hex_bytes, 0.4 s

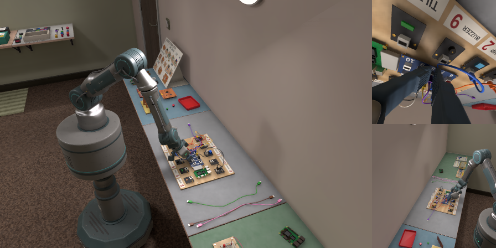R -15 1029 1129, 36 85 37, -57 -12 81, 8. Base. Camera 1063, -2 58 81, 100 3 0

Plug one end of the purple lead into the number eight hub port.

7ED8077C8800800800F44800800800
